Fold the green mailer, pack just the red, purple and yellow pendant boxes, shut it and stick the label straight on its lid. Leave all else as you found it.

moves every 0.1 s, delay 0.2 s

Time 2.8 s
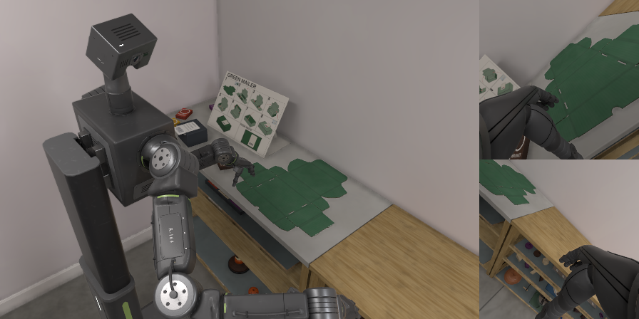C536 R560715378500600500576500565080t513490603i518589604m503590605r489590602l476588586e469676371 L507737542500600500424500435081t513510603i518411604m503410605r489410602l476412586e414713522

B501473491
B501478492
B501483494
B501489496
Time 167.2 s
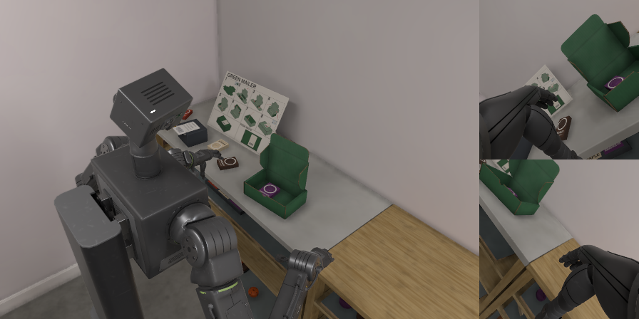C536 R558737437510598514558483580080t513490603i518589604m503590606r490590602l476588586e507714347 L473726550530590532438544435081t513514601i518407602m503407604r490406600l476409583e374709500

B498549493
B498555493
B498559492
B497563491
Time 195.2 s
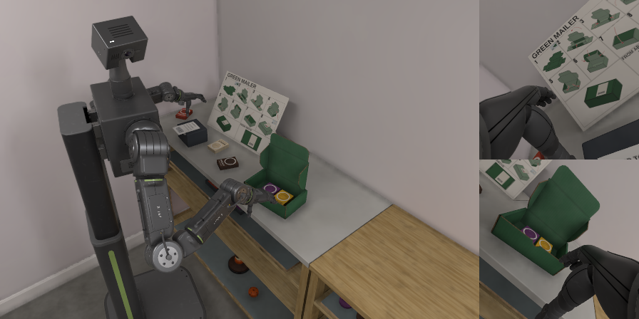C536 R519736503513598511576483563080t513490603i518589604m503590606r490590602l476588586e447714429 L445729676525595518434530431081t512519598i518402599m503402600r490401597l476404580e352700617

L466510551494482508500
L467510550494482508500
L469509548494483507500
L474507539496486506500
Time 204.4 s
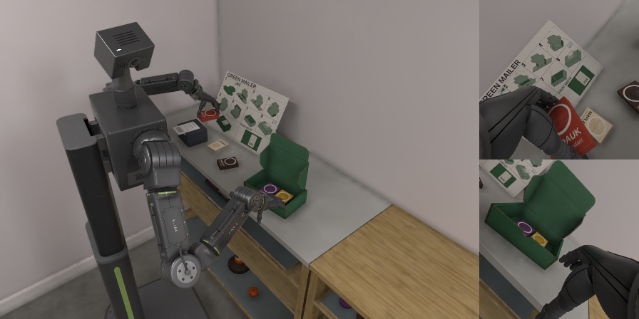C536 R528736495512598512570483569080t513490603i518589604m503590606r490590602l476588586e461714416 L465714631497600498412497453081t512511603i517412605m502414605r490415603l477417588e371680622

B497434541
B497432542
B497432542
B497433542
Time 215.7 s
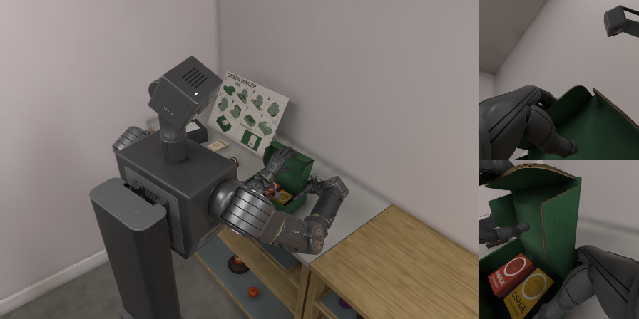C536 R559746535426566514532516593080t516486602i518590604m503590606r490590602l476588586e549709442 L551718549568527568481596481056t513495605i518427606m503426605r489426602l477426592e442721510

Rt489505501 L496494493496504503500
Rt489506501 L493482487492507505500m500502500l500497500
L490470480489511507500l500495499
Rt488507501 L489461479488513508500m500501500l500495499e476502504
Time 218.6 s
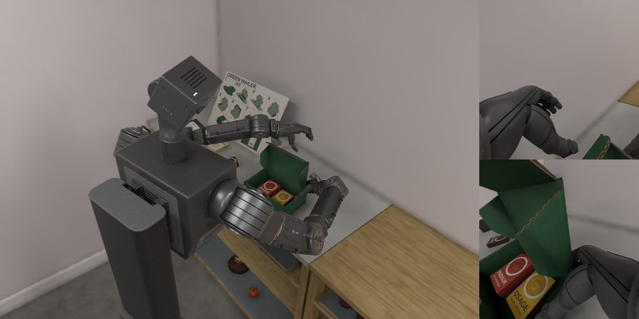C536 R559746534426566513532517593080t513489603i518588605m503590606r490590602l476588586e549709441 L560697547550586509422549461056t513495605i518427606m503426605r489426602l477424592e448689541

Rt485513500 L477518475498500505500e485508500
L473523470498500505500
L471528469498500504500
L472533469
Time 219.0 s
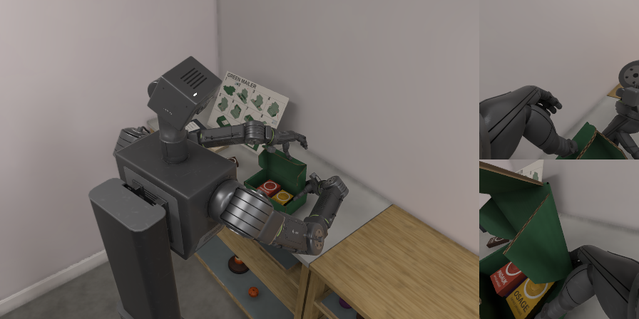C536 R559746534426566513532517593080t513489603i518588605m503590606r490590602l476588586e549709441 L554702539546589507420545460055t512494605i518427606m503426605r489426602l477424592e444692541

Rt484513500 L475536473500500500500
Rt483514500 L479537478502500496500
L483537483503500493500
L488537488505500490500m500502500
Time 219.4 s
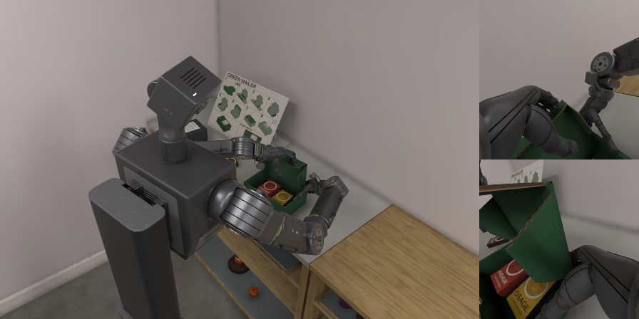C536 R559745534426566513532517593080t512489603i518588605m503590606r490590602l476588586e549709441 L544713529545589507419543460056t512495605i518427606m503425605r489426602l477424592e435699538

Rt483513500 L495533496505500490500
L502529503504501491500
L505525506503501494500r500503501
Rt485513501 L506523506e500507492
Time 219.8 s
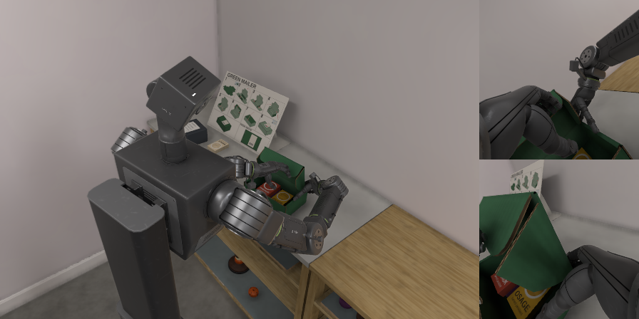C536 R559745534426566513532517593080t512490603i518588605m503590606r490590602l476588586e549709442 L540725525555583512425555462056t512495605i518427606m503426605r490424602l477424592e426709530

Rt486513501 L503521501498500503500
Rt488513502 L500520499496500508500
L499517498494500513500r500499500
L500514498494500514500
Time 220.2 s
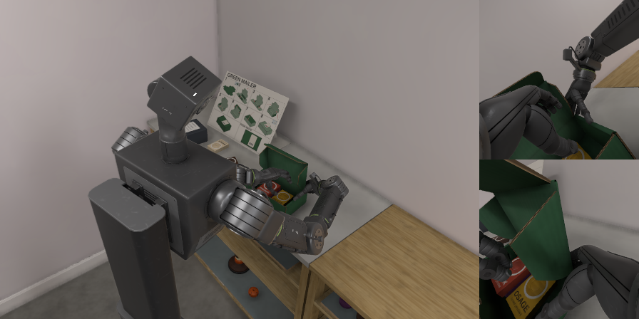C536 R559746534426566513532517593080t513489603i518588605m503590606r490590602l476588586e549709442 L542733526556582512426556463056t512495605i518427606m503426605r490426603l477424592e425713526

L500508499495500510500
L500504499
Rt486512501
hold
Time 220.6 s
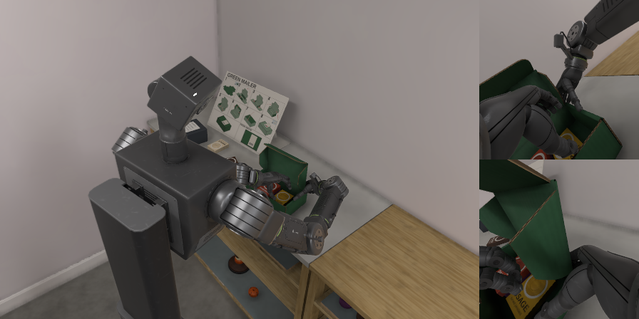C536 R559746534426566513532517593080t514490603i518588605m503590606r490590602l476588586e549709441 L541738526544589506419543460056t512495605i518427606m503426605r490426603l477424592e429710529

hold
L495488496500499500500t500506500i500493500m500493500r500494500l500495498
L490475492501498500500t500512500i500488500m500488500r500489500l500492497
L484460492501496499500r500490499
L482449495502493498500l500494497e495491509
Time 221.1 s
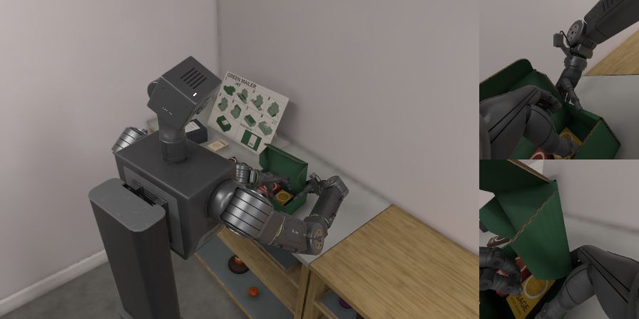C536 R559746534426566513532517593080t513489603i518588605m503590606r490590602l476588586e549709441 L541737525544590506419542460058t512496605i518425606m503425605r490424603l477424591e429709530

L485443499502492498500
Rt486512500 L491440504502492499500r500499500
L499442508501494500500
L508447513500495501500
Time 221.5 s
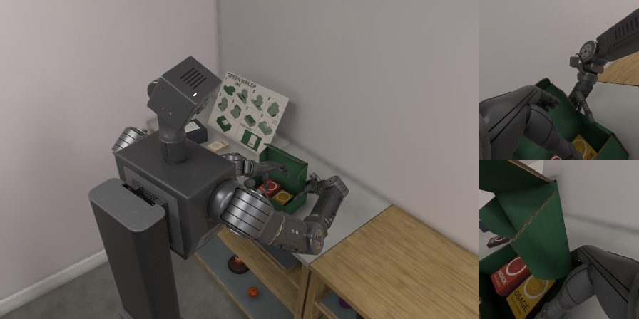C536 R559745534426566513532517593080t513490603i518588605m503590606r490590602l476588586e549709441 L535721524545589511423545455080t512507604i518415605m503415605r490415602l477415588e427707532

L520465524498496503500e528478514
Rt485512501 L530485534497497505500
Rt484513501 L534505540496498507500
L533519538495499507500
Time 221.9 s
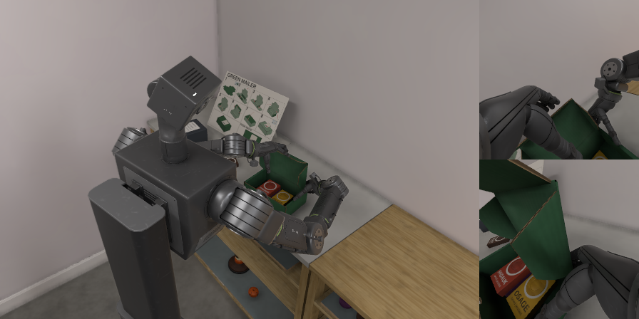C536 R559745534426566513532517593080t513489603i518588605m503590606r490590602l476588586e549709442 L537702528543589514425544450080t512507604i518415605m503415605r490414602l477415587e435701537

Rt485512501 L524530529495499507500
Rt486512501 L515536518495499506500
L507533508496500505500
L501525502498500504500
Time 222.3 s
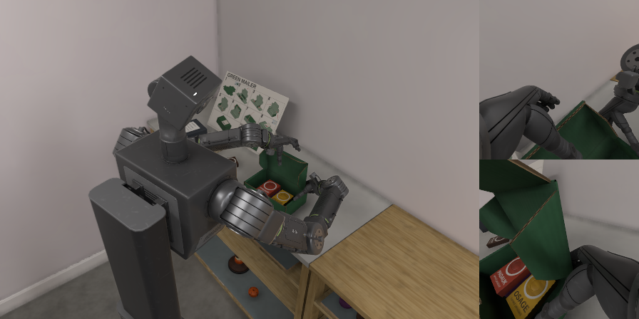C536 R559746534426566513532517593080t513489603i518588605m503590606r490590602l476588586e549709441 L548707541535593509423534446080t512507604i518415605m503415605r490414602l477415587e443696538

L496513496499500503500
Rt485512500 L492506491499500502500
L486503484497500503500e493501502
Rt485511500 L481503479496500505500
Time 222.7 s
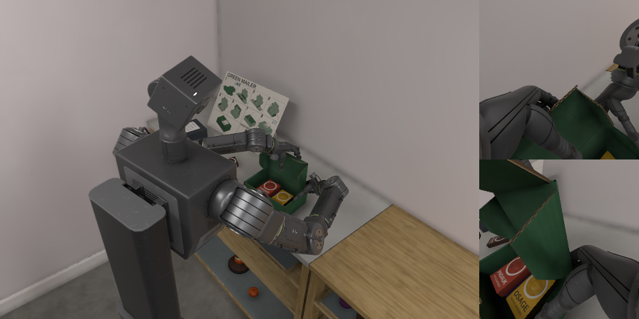C536 R559746534426566513532517593080t513490603i518588605m503590606r490590602l476588586e549709441 L549717543529595506421527445080t512507604i518415605m503415605r490414602l477415587e445698536

L477505476495500507500
L476507474494500508500
L477511474492501508500e491496505
L479515477491502508500t500496500i500501500m500503500r500503500l500499499e490489510
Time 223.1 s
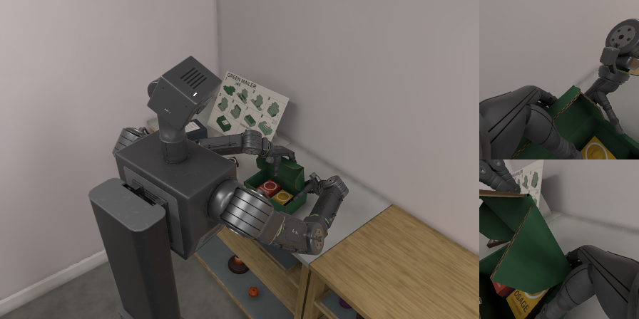C536 R559745534426566513532517593080t513489603i518588605m503590606r490590602l476588586e549709441 L543718536525597502420521444081t512507604i518413605m503415605r490414602l477415587e441699537

L485517483492503507500t500491500i501500500m500501500r500509500l500503501e491490509
Rt485512501 L491518488494504505500t500492501i500502500r500504500l500504502e495496504
L498515492495504503500t500495502i500503501m500502501e499501500
Rt486512501 L503511495496503502500t500496501i500504501m500505500r500502500l500503502
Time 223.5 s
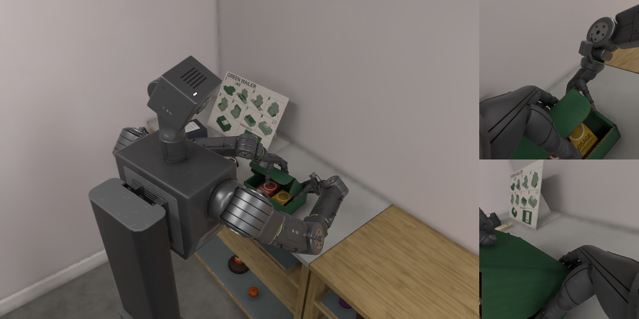C536 R559745534426566513532517593080t513489603i518588605m503590606r490590602l476588586e549709441 L535722528516598492418509444076t513503605i518414605m503415605r490417602l477415587e438697539

L504506498t500495500i500504500r500502500l500503502
hold
Lr500502500
Lt500498500i501502500m500502500l500502501
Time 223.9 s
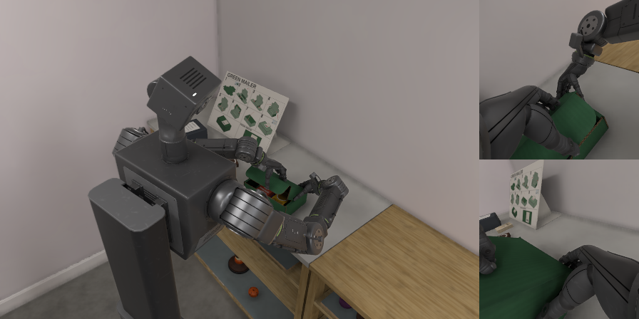C536 R559745534426566513532517593080t512489603i518588605m503590606r490590602l476588586e549709441 L535726526513598487416504446065t513496606i517419606m503419605r490421602l477419590e438697539

Lt500497499i501503500l500502501
Rt486512500 L501501499r500502500
Rt486511500 L503501498502501499500t500497499i501503500m501503500l500502501
L506502496504502497500t500496500i501505500m501505500l500503501
L508504496507502494500t500495500i501505500r500501500l500504501
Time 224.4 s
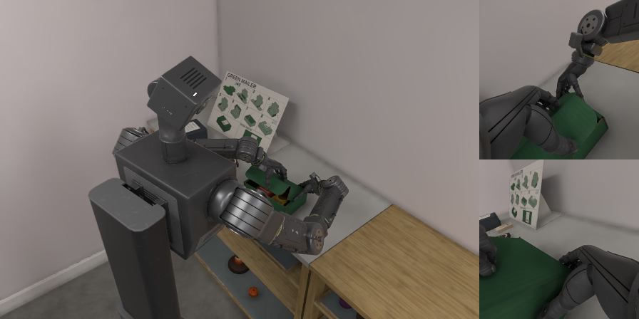C536 R559745534426566513532517593080t513489603i518588605m503590606r490590602l476588586e549709441 L535727526512598487416504446060t513493605i517421606m503421605r490423602l477422591e438697539

L508506497508502492500t500494500i500505500m500505500r500501500l500504500
Rt485512500 L507507499508502490500t500494500i500504500m500504500l500504500
Rt484512500 L506507502507502490500t501494499i500504500m500504500r500502500l500503500
L507508505506502491500t501494499i501504500m500503500l500503500
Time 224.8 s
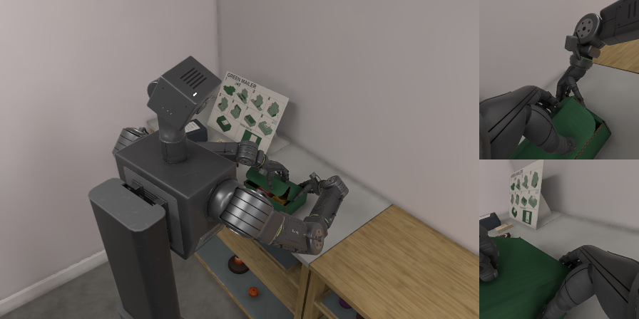C536 R559745534426566513532517593080t513489603i518588605m503590606r490590602l476588586e549709441 L538728525518598493415512449052t512491605i517426605m504426605r490424602l477427592e438699538

L509509508504502494500t501493499i501504500m500503500l500503500
Rt486511501 L511511508502503497500t500493500m500503500r500501500l500503500
Rt487511501 L511511508501503499500m500503500r500501500l500503500
Rt489510501 L507512504502503497500t500494500i500499500
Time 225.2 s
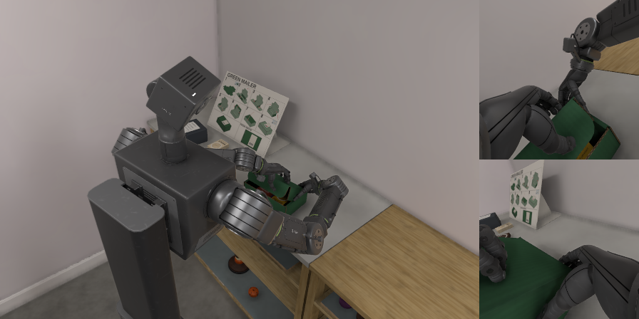C536 R559745534426566513532517593080t512490603i518588605m503590606r490590602l476588586e549709442 L540730526529596500416525452046t513489604i517431605m504430605r490426602l477431592e436702536

Rt489510501 L502513500503503493500t501496500m500500501
Rt489510501 L498515496504502491500t502497500m500499500
L496514495504501491500i500498500
L496513495504501493500t502497500
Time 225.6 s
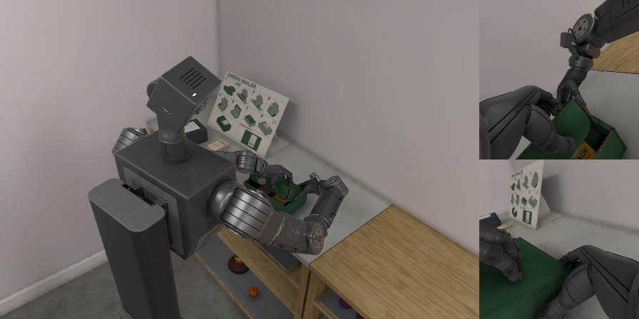C536 R559745534426566513532517593080t513490603i518588605m503590606r490590602l476588586e549709442 L543733528533595501415530456045t511489604i518431605m504433605r490427602l477434592e435703535

L497510495503500495500t502497500
L498507497502500497500t502497500
hold
hold
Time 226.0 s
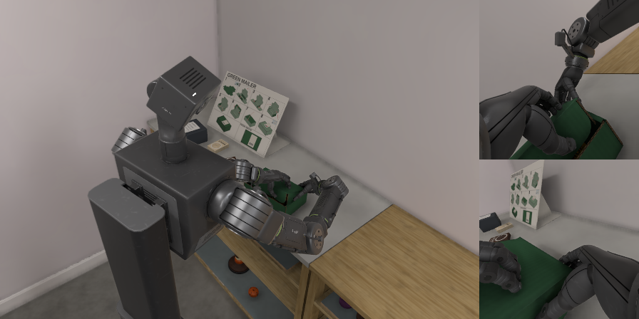C536 R559745534426566513532517593080t513490603i518588605m503590606r490590602l476588586e549709442 L541737526541591505418539459049t512491604i518430605m503430605r490427602l477434592e431707531

hold
L500502499496500506500t501496500
L499504498493499512500t501497500m500501500
L497506497492499515500t500499500m500501500
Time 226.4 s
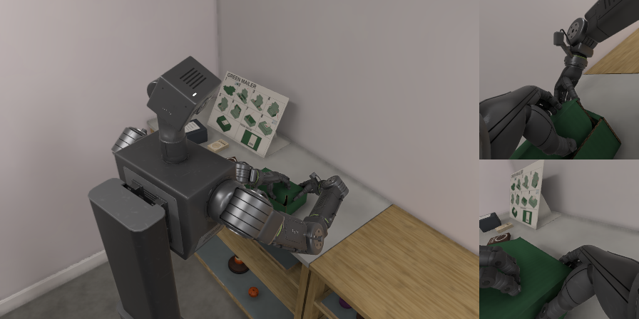C536 R559745534426566513532517593080t513489603i518588605m503590606r490590602l476588586e549709442 L541738526542590506418541459050t512492604i518429605m503430605r490427602l477434592e430708531

L495508496493499515500t499500500i500499500m500501500r500499500l500499500e512487510
L492509495494500513500t499502500m500500501r500498500l500498500
L490509495495500510500t500503500i500497500m500499500r500497500l500497500
L489511494496500508500t500504500i500497500r500497500l500497500
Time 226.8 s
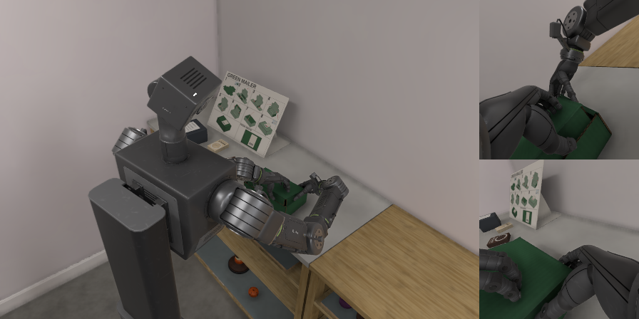C536 R559746534426566513532517593080t514489603i518588605m503590606r490590602l476588586e549709441 L539740525527596498414523455052t512492604i518429605m503426605r490427602l477434592e434704534

Rt487511501 L490511494497500505500t500506500i500495500m500498500r500495500l500494500
L494509495498500503500m500499500r500498500l500491499
Lt501503500l500492499
Rt486510501 L499503499
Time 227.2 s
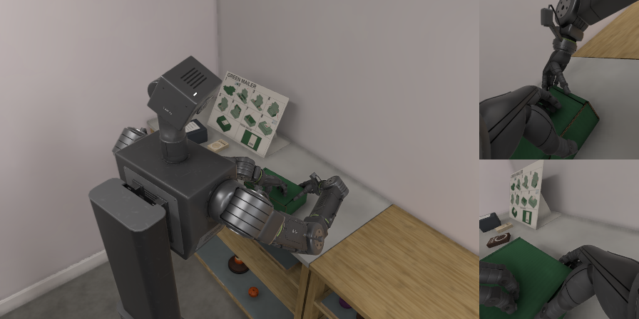C536 R559746534426566513532517593080t514490603i518588605m503590606r490590602l476588586e549709441 L536743523518598494412514455059t512496604i518425605m503423605r490423602l477429592e434704535

hold
Lm500503501
R499504499 L500502500m500504501
R499501499t486510500 L500499500m500505502
R500496499t486509500 L500493499t500497500i500504500m500505501r500503500l499503501
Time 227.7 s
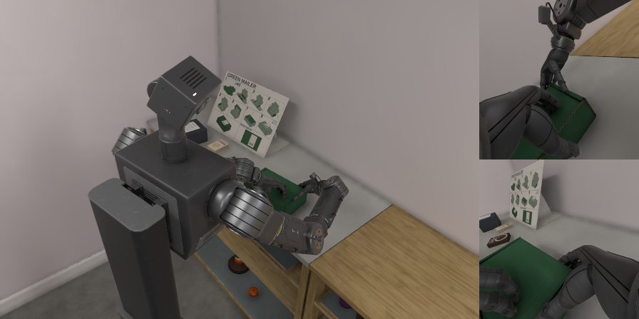C536 R559745534426566513532517593080t513490603i518588605m503590606r490590602l476588586e549709442 L535744522518598494412513454065t513499604i518423605m503420604r490422602l477423591e434704534

R504487497 L497483498t500491500i500509500m500510501r500509500l499508501
R509477494 L493474499500500500500t500488500i500513500m500512500r500513500l500510500
R515470487502500498500t493504500 L481472505502499498500t500489500i500506500m500511500l500502499
R519467480501501495500t505497500e518495479 L469477512505498496500t500496500i500505500m500505500r500505500
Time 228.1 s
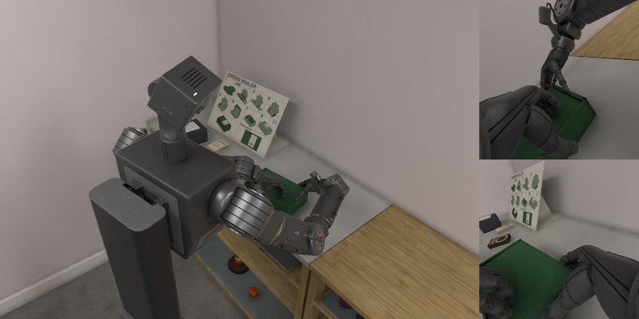C536 R560743534426566514532517593080t504495604i518588604m503590606r490590602l476588586e550709441 L535740522518598493412513454053t513494605i518429605m503427606r490428602l477430593e434703535

R513475472501503490500t511493500e519499464 L458485522507496494500t500497500m500504500r500502500l499501499
R505485466501505485500t511493500e514504454 L452492530508495492500t500497500i500503500
R499493462502506482500 L449496534508495491500t501486498i500508499m500505499l500503500
R497495460502506481500t503497500 L448497535509496491500t500498500i500501500m500501500
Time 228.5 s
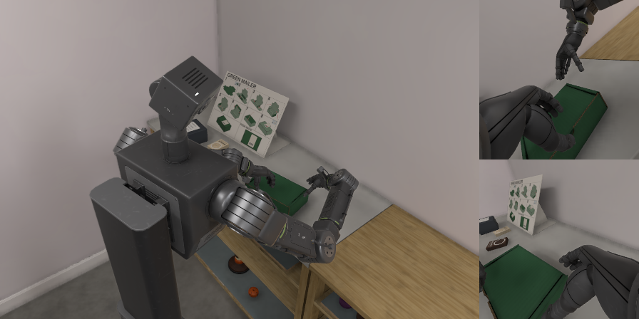C536 R566733527432572516536513593080t508493604i518588605m503590606r490590602l476588586e555708433 L524733528523597500414520453038t513486605i518435605m503435606r490435602l477432592e423700538

R496497460502506480500 L448498535509495492500t500502500m500499500e440477496
R496497460501506480500 L449498536509495492500
R496498461501506480500 L449498536509495492500i500498500
R495498461501506480500 L449498535509495492500
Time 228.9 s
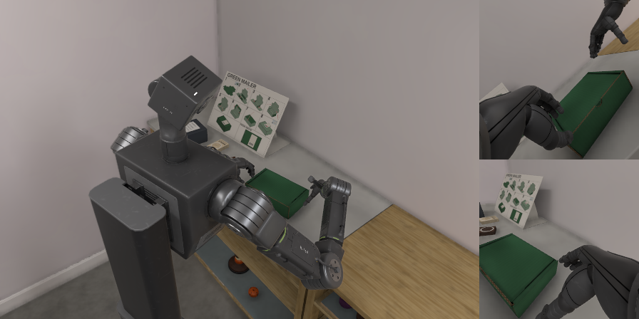C536 R566732513454586523545501589080t512490603i518588605m503590606r490590602l476588586e556711414 L506732541533594512420534450033t513482604i518438605m503437605r490436602l477434592e401694537

R495498461502506480500 L449498535509495492500
R496498461502506480500 L449498535509495491500
R496498461501506481500e482502459 L449498535509495491500
R496498461501506480500e476504461 L451498533509495492500e474470489
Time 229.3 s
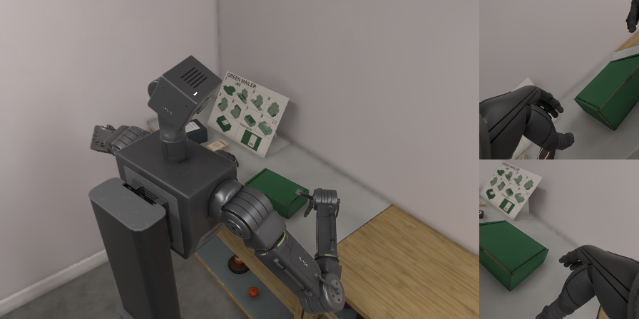C536 R565732499479594527551487585080t512489603i518588605m503590606r490590602l476588586e554712397 L488731554542588524428548450036t513484604i518436605m503436605r490436602l477434592e382684533

R496499461501507480500 L459498528508496494500
R497500462501507481500 L470498521506497495500
R498500468501506484500 L483499511
R498500476500504488500 L493500504
